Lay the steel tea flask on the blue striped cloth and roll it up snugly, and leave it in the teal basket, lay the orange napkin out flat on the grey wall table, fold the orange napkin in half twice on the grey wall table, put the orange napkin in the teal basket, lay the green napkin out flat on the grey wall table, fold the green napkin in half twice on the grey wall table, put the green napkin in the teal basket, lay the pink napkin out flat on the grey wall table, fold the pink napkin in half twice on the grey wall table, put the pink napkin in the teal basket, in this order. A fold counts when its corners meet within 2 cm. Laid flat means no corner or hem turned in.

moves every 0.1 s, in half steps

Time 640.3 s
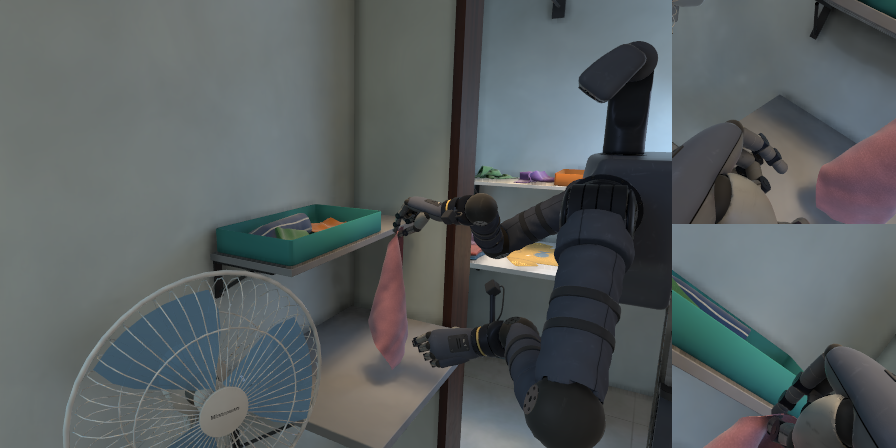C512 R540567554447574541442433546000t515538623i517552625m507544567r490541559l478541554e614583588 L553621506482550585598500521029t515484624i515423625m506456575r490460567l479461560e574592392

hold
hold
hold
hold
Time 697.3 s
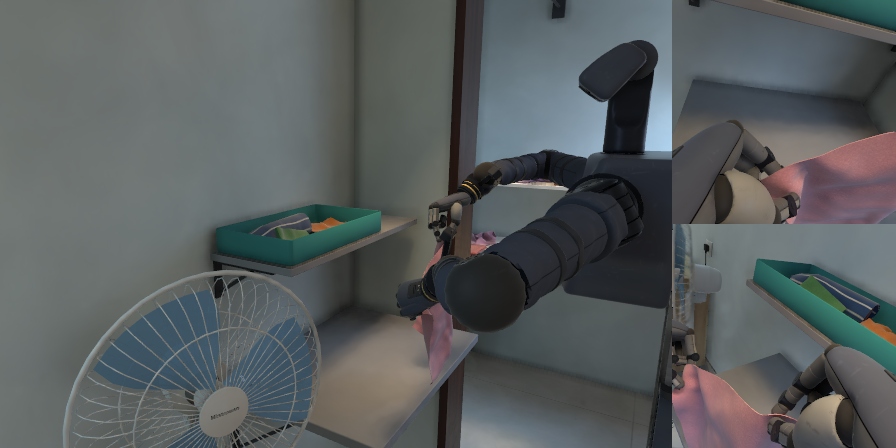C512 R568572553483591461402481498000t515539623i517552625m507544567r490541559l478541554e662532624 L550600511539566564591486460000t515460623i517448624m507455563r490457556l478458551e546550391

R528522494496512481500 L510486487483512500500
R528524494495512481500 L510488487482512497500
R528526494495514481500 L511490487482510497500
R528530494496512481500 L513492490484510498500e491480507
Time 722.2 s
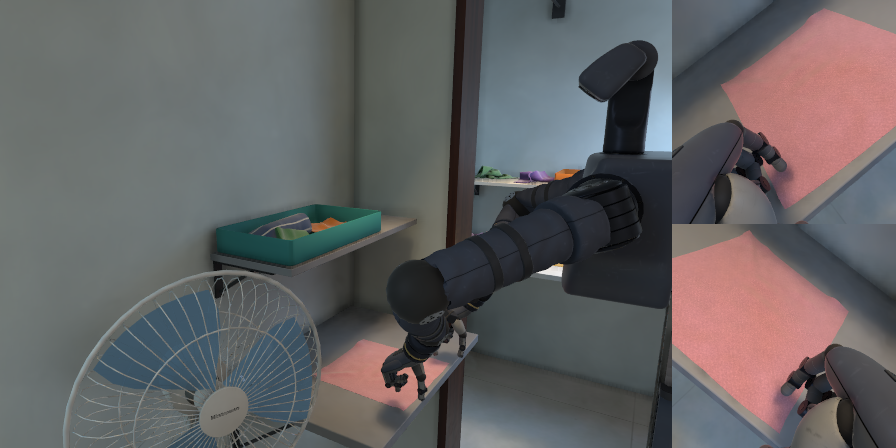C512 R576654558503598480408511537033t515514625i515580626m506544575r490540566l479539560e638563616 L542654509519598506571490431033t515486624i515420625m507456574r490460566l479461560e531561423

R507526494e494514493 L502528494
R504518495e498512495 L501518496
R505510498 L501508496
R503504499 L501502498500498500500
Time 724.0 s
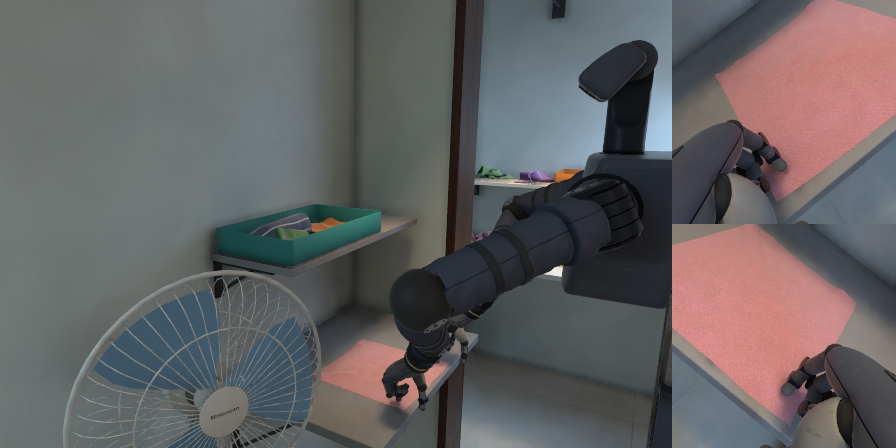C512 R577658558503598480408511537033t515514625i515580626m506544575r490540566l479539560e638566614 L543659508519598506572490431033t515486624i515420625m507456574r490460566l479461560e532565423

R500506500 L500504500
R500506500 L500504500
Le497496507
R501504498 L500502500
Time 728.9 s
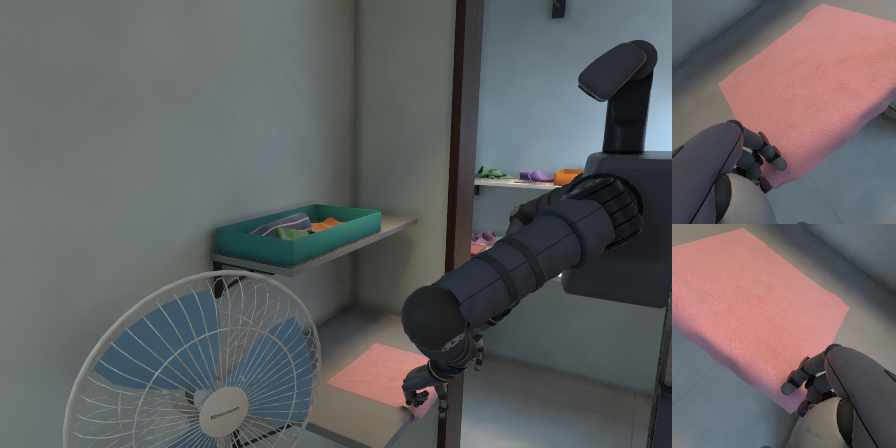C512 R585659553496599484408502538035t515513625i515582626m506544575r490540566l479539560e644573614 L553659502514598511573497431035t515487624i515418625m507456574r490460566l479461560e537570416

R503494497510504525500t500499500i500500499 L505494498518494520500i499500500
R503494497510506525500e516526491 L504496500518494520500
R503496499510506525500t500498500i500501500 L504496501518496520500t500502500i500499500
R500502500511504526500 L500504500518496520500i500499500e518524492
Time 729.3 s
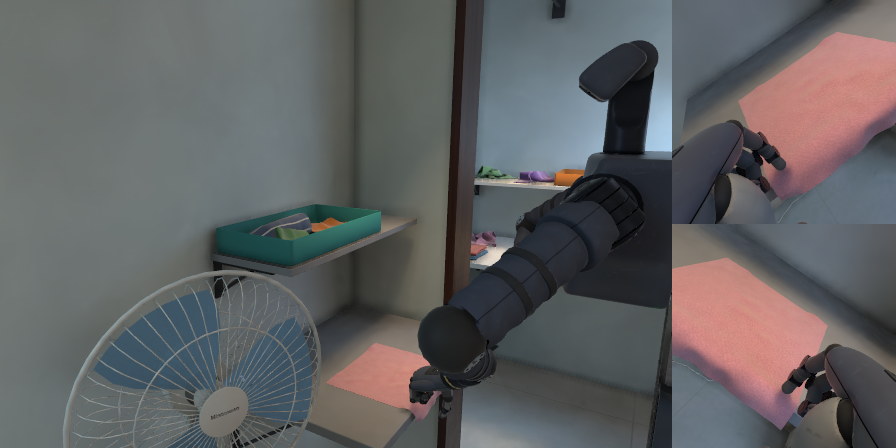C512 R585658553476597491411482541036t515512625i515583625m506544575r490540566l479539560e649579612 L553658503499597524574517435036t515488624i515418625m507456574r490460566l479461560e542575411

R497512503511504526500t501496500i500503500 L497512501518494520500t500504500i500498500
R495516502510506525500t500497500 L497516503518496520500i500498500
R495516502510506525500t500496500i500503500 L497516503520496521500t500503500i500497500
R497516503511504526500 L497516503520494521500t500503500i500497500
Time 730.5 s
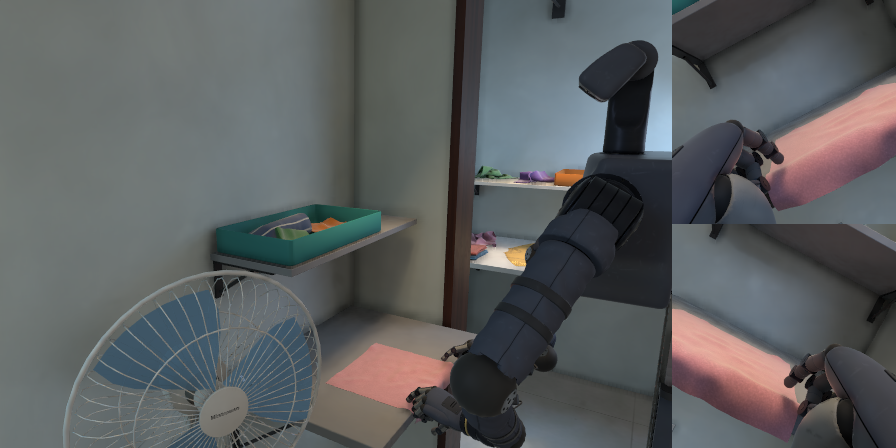C512 R581665555432572515437433540049t515503625i515591625m506544575r490540566l479539560e651598597 L550665505459573555562567458049t515497624i515410625m507456574r490460566l479461560e555594416

hold
R500500500
R494500504503500503500 L494498504504498501500
R488500508503500508500 L487498510507498505500
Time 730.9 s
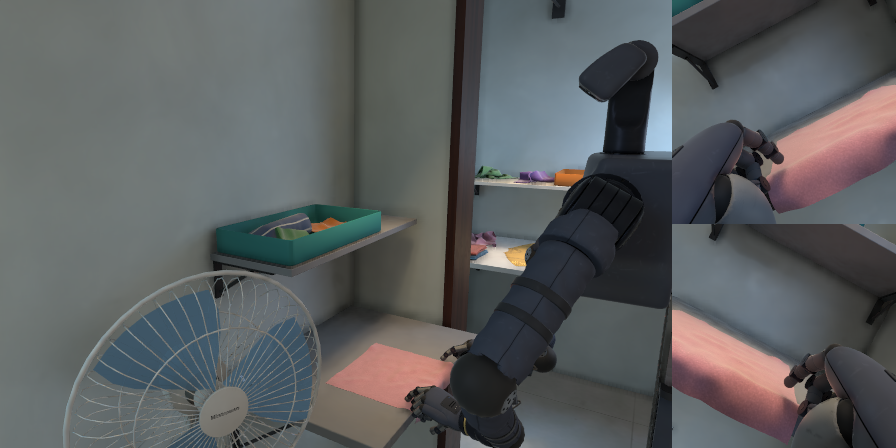C512 R580665555431571516439431539049t515503625i515591625m506544575r490540566l479539560e651598596 L549665506458571556561568460049t515497624i515410625m507456574r490460566l479461560e555595416

R483500511503502510500 L482500512506498507500
R480500512503502510500 L480498512505498508500
R481498510505502508500 L482498514507498509500
R482498512505502508500 L482498514508498507500
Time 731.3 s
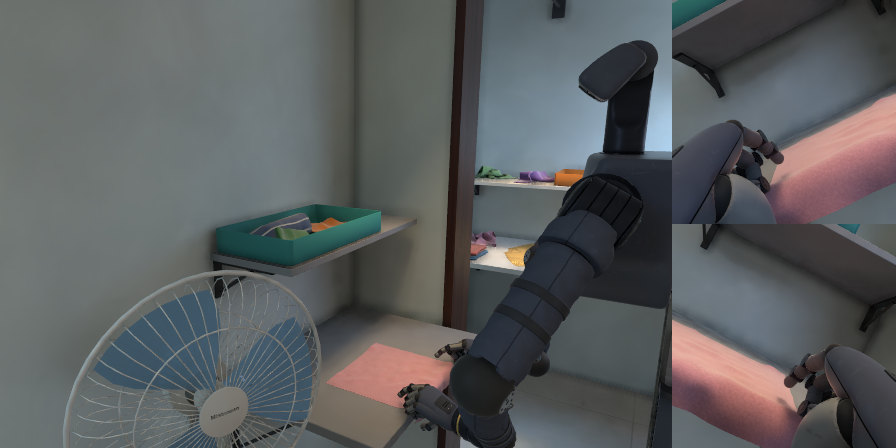C512 R576664558426565519444426537049t515503625i515591625m506544575r490540566l479539560e649599595 L545665509453565559557574464049t515497624i515410625m507456574r490460566l479461560e556597419

R482500512503502510500 L482498512508498507500
R483500511503502510500t500501500i500499500 L482498512508498507500t500499500i500501500e499506519
R490498505503500508500t500503500i500495500m500500499 L491498507504498506500e499504514
R500496500502500505500t500501500i500498500m499500500 L499496502503498503500t500498500i500502500
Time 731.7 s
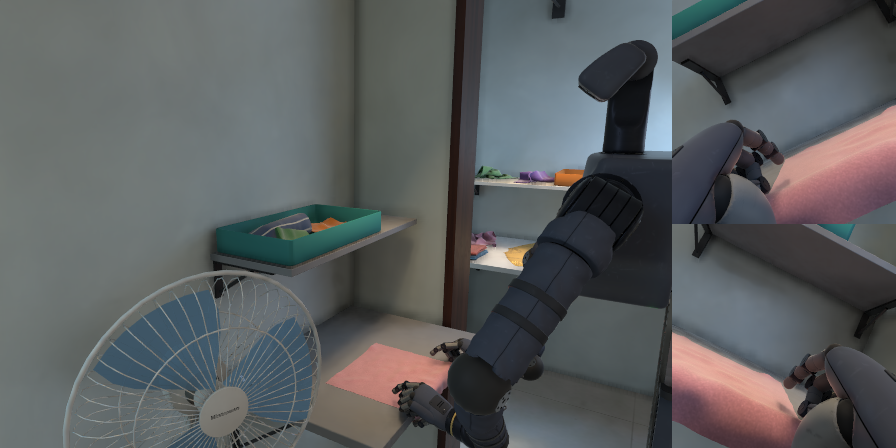C512 R573664560423560521449422536046t515505625i515588625m506544574r490540566l479539560e648600593 L542664511449560561554578468048t515496624i515411625m507456574r490460566l479461560e556598422

R506494496503502503500t500502500i500497500 L505494498503498503500t500495500i500505500
R506494496503502503500t500507500i500493500m500500498r500500498l500500498 L506494496503498503500t500498500i500502500
R506496496t500499500i500499500m501500500r500500501l501500500 L506496496t500496500i500504500
R507498494499500502500t500504500i500495500m501500499r500500499 L506498496502500501500t500499500i500501500
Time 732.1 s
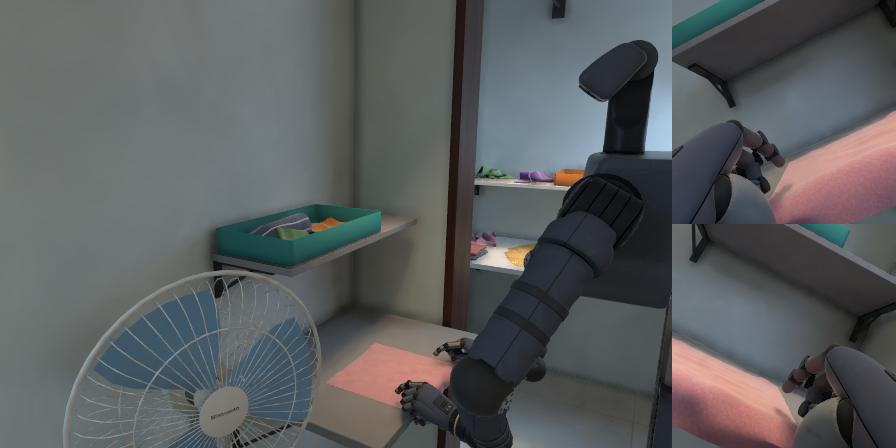C512 R574663559422558522451420535042t515507625i515584625m506544573r490540566l479539559e649601592 L543663510448559562553579470042t515493624i515415625m507456574r490460566l479461560e557599422

R507500494t500501500i500502500m500500501r500500501l500500501 L508500495501500503500t501496500i501505500r500500499
R508500495501500503500t500501500i500500499 L508500495501500503500t501500500i500501500r500499500
R508500495t500501500i500497500 L508500495t500495500i500506500r500500499l500500499
R508500495t501505500i501491500m500500498r500500498l500501498 L508500495t500498500i500501500r500500501l501500500
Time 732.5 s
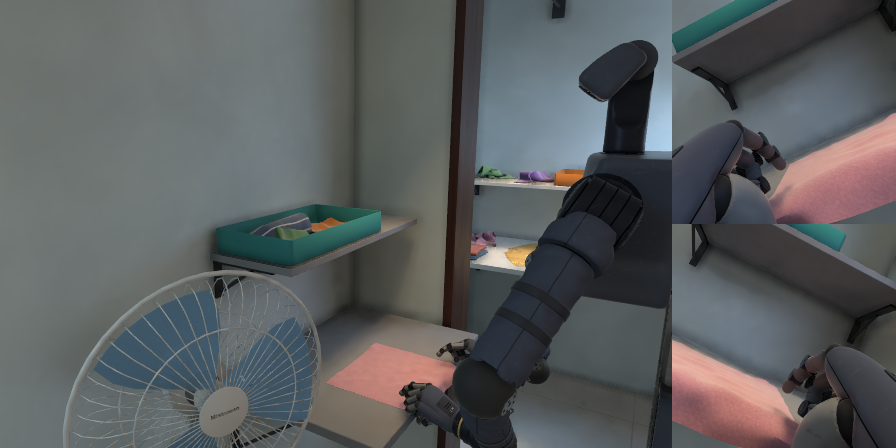C512 R576663558421557522452419535039t515509625i515582625m506544574r490540566l478539559e649602591 L545663509447557563553580471037t515489624i515419625m507456574r490460565l479461559e558599422

R506498496t500499500i500499501m500500501r499500500l501500500 L507498494t500496500i500504500r500501500
R506498496t500504500i500496500m500499500r499500500 L506498496502500501500t500498500i500499500r500500501l500500501
R506498496t500502500i500502500m500500501r500500501l500500501 L505498498t500497500i500504500r500500499l500499500
R506498496t500501500i500499500 L507496498i500501500r500499500l499500500
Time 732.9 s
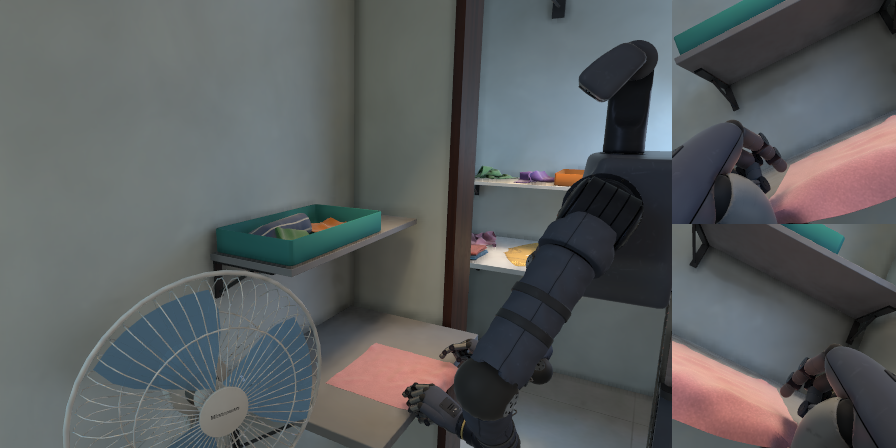C512 R577662557421557522452419535034t515512625i515578625m506543574r490540566l479539559e650602591 L546662508447557563552580472032t515486624i515421625m507456574r490460566l479461560e558599421

R505496498t500501500i500497500 L506496496t500497500i500504500l500500499
R505496498t500505499i500492499m500500498r500500499l501500499 L506496496t500498500i500502500r500500501l500501500
R506496496t500505500i500499500m500500501r500500501l501500500 L505496498t500498500i500503500l501500500
R506496496t500503500i500497500m500500501r500500501 L505496498t500493499i500507499m500500498r500500498l501500499
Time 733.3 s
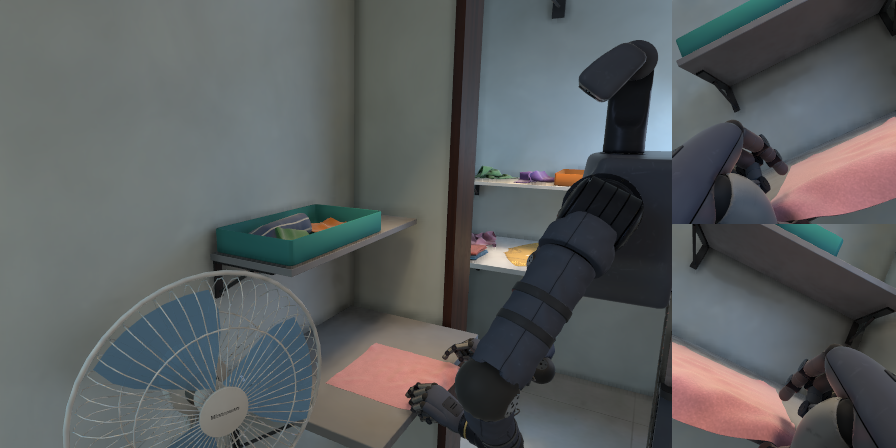C512 R579662556421557522452420535028t515516624i515574625m506543574r490540566l479539559e651602592 L547661507447557563552580472028t515484624i515425625m507456574r490460566l479461559e558599420

R506494496t500507499i500493499m500500499r500500499l500500499 L506494496t499500500i500501500m500500501r499500500l501500500
R505494498t500505500i500497500m500501500r500501500l500500501 L506494496t500496500i500504500m499500500r500500499
R503494499t500501500m500500501r500501500 L503494497t500499500i500500501m500500501r500500501l500500501
R501494498t500504500i500496500m500500499r500500499l500500499 L503494499i500502500
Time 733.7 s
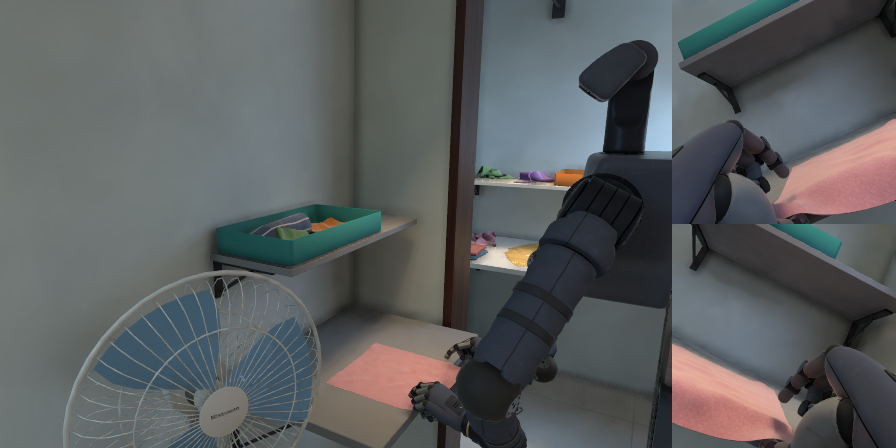C512 R580660555421557522452420535022t515520624i515571625m506544574r490541566l479539560e651601592 L548660507447557563552580472023t515480624i515428626m506457574r490460566l479461559e558598419

R501492498t500499500i499500500m500500501r500499500l501500500 L500494500t501493499i501507499m500500499r500500498l500499499
R500492500t500505499i500496499m500500499r500500499l500500499 L499494502t500496501i500504500m500500501r500500501l500499500
R497494501t500502500i500499500m500500501r500500501l500500501 L497492501498500499500r500500501l500500501
R497494503i500498500 L497492503t499500500i500501500m500500501r500500501l500500501
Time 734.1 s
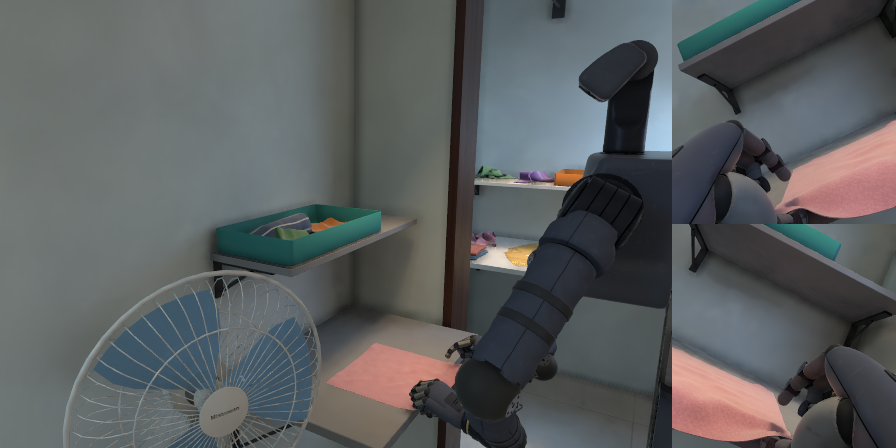C512 R579659555421557522452419535017t515524624i515568625m506543574r490540566l479539559e651601593 L548659507447558562553580471017t515476625i515432626m507457574r490460566l479461560e558598418

R495494502499500497500t500505499i500495499m500500499r500500499l500500499 L497494503t500494499i500508499m500500499r500500498l500500499
R495494502t500503500i500498500m500500501r500500501l501500500 L497494503499500497500t500497499i500502499m499500500r500500499l501500500
Rt500503500i500498500m499500500r500500499 L497496503t500494499i500504499m500500499r500500499l500500499
R499498502t500499501i500501501m500500501r500500501l500500501 Lt500500501i500497501m500500501r500500501l500500501
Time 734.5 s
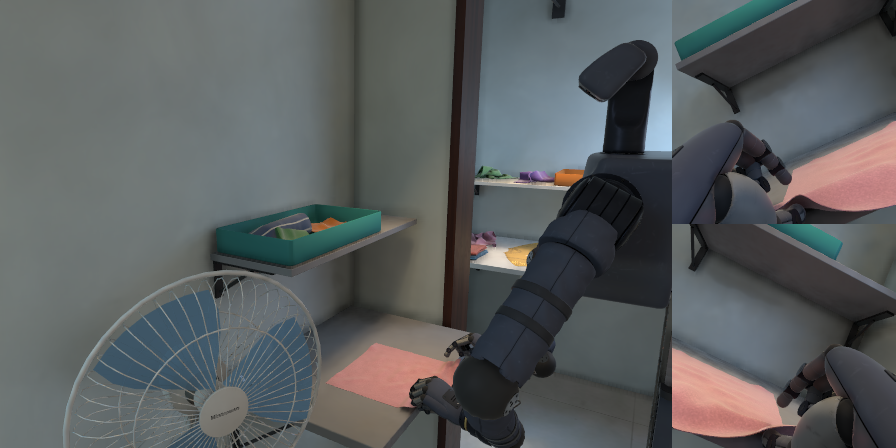C512 R579658556421558522451420536012t515527624i515566625m506543574r490540566l479539559e651600594 L547658508448559562554579470009t515471624i516437624m506457574r490460565l479461559e557597418

Rt500501500i500499500 Lt500501501
Rt500506499i500494499m500500498r500500499l500500499
Rt500501500i499500500m500500501r499500500l501500500
Rm500500501r500500501
Rr500500501l500500501
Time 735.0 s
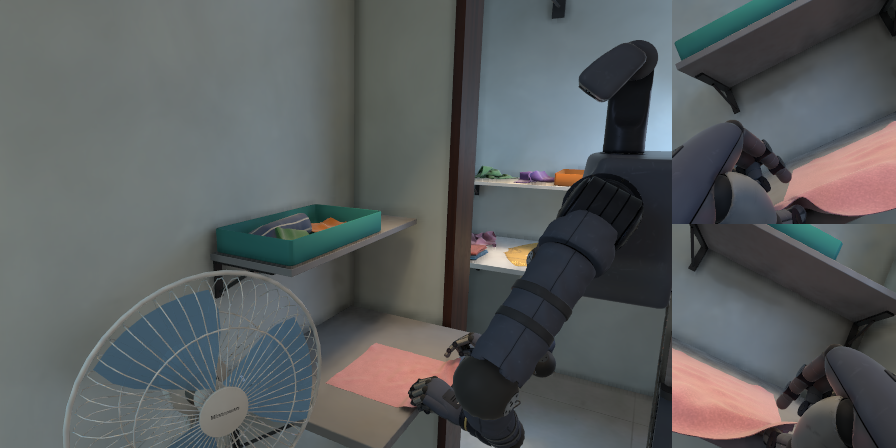C512 R579658556421558522451420536010t515529624i515565625m506543574r490540566l479539559e651600594 L547658507448558562554579470012t515472625i516434626m506457574r490460566l478461560e557597418

Ri500501500
Rt500501500i500499500 Lt500498500i500502500
R503502499t500503500i500497500m500500499r500500499l500500499 Lt500495499i500505499m500500499l500500499
R505502498t500501500i500500501m499500500 L501502498t500498500i500502500m500499500
R505502498t500501500i500499500 L503504499t500497499i500503499
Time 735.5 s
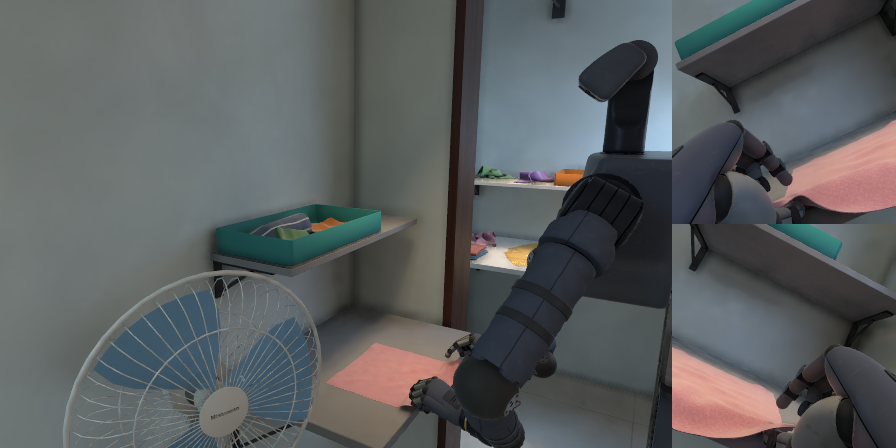C512 R579658556421558522451420536010t515530624i515565626m506543574r490540566l478539559e652600594 L547658507448559562554579470008t515469624i516437625m506456574r490460566l478461559e557597418

R503504497499500497500t500506499i501494498m500500499r500500499 L503504499500502500500t500501500i499500500l501500500
Rt500504500i501494499m501500500r500500501l500500501 L503502499t500499500i500502500
R500502500i500496500r500500501 L503502499t500496499i500505499m500501499r500500499l500500499
R500502500t500502501m500500501 L503502499t500496500i501504500m500501500r499500500l500501500
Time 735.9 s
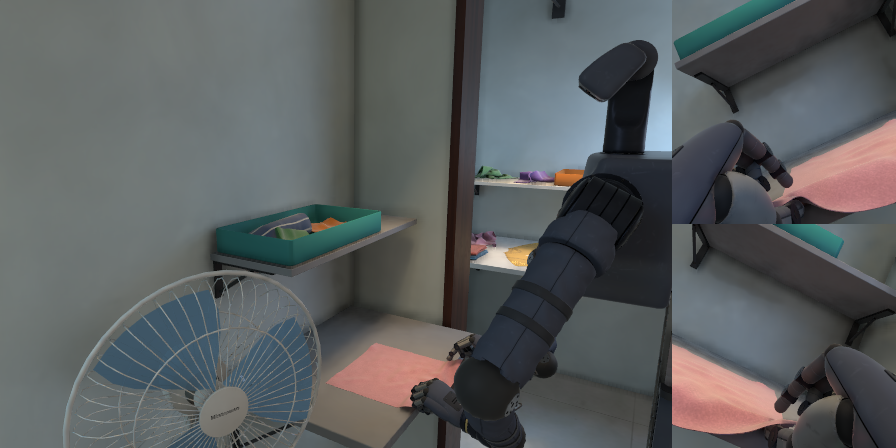C512 R579659555422559522450421536003t515534624i516559625m507543574r490540566l478539560e652600594 L548659507448559562553579470004t515467624i516440625m506456574r490460566l479461559e557597418

R501504498t500503501i500497501 L503502499i501504500r500500501
Rt500504500i501496500 L503502499498500499500t499498501r500500501l500500501
R501502498498498499500t500506500i501495500 L503502499t500497500i500504500
Rt500506500i501495500 L501502498t500496500i500504500
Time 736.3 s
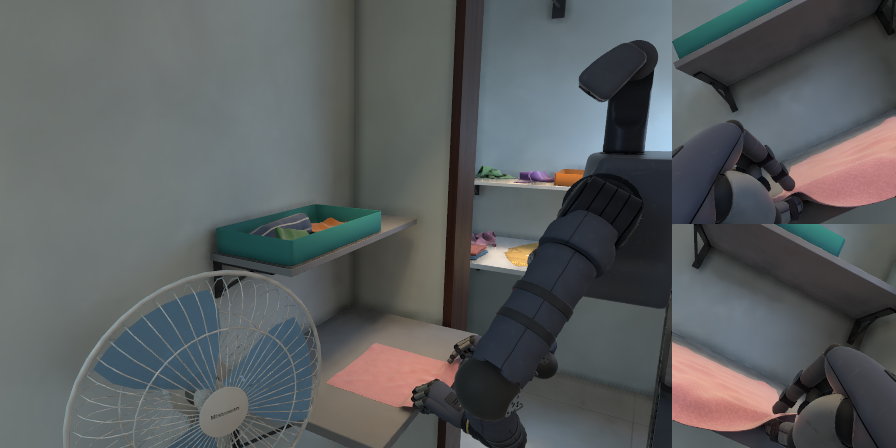C512 R580659555422559521450421536000t515539625i517555626m506543574r490540566l478539560e652601593 L548659507449559562554579469000t515464624i516444625m506457574r490460567l478461560e557597418

Ri500496500 Lt500495500i500504500
Rt499506499i500495499 Li501504500
Rt500507499i501493498 Lt500496500i501504500
Lt500495500i501505499
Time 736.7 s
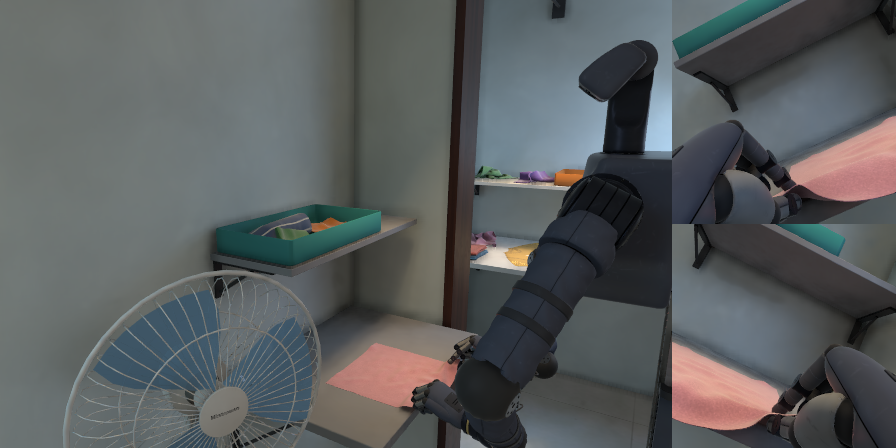C512 R580659555422559521450421536000t515541626i516554626m506543574r490540566l478539560e652600594 L548660507449559562554579469000t515461625i517447626m506457574r490460567l478461560e557597418

Rt500505498i501494498l501500499 Lt500493499i501506498
Rt501509496i502489496m500500498r500500498l501500498 Lt500493499
Rt501514495i502485495m500500497r500500497l501500497 Lt500495498i500504499
Rm500500497r500500497 Lt501492497i501509497m500500499r500500498l501500499
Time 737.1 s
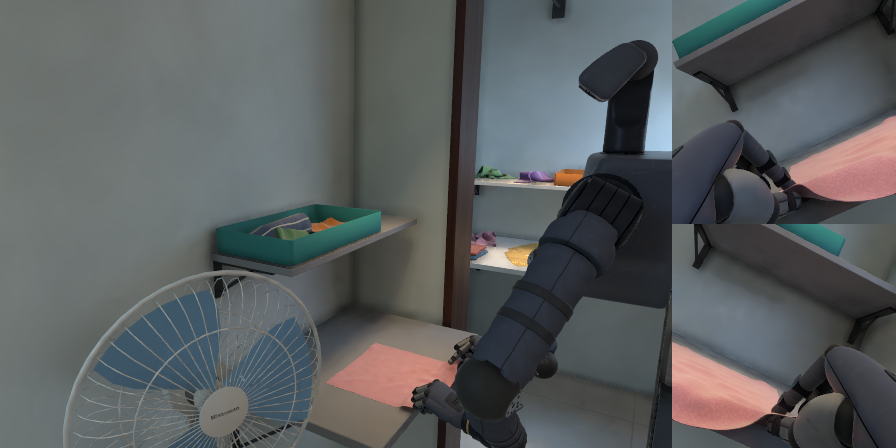C512 R580659555422559521450421536000t515540625i516553626m506543572r490540564l479539558e652600594 L548660507449559562554579469000t515460625i517446626m506457574r490460566l478461560e557597418

Rt501515495m500500497r500500497l501500497 Lt501487495i502514495m500500497r500500497l501500497
Rm500500497r500500497 Lt501486495i502514495r500500497
Rm500500497r500500497l500500498 Lm500500497r500500497l501500497
Rm500500497r500500497l500500498 Lm500500497r500500497
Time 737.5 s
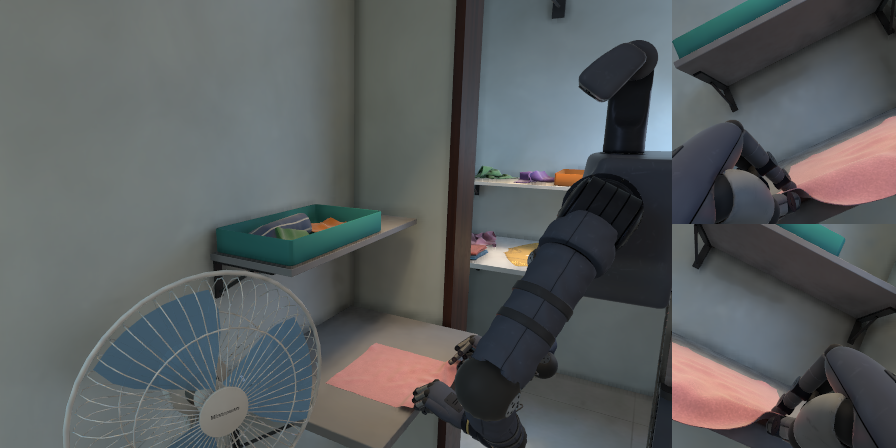C512 R580659555422559521450421536000t515540626i516552626m506543568r490540561l479539555e652600594 L548660507449559562554579469000t514460625i516447626m506457571r490460563l479461556e557597418

Rm500500497l500500498 Lt502486495m500500497r500500497l501500498
Rm500500497r500501497l500501498 Lm500500497r500500497l500500498
Rm500500497l500501498 Lm500500497l500500498
Lm500500497r500499497l500500498
